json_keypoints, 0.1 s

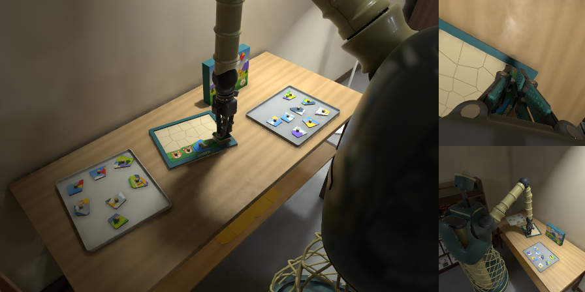R 535 -433 59, -1 0 -100, -82 58 0, 11. Base. Camera 307 462 859, 19 -69 -69, -96 -27 0
{"arm": {"points": [535.4, -432.7, 178.8, 547.3, -441.7, 58.7, 522.3, -423.8, 58.9]}, "base": [0.0, 0.0, 0.000]}

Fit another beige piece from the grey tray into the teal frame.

{"arm": {"points": [535.3, -432.1, 173.4, 542.8, -437.9, 53.4, 526.5, -426.4, 53.5]}, "base": [0.3, 0.0, 0.000]}
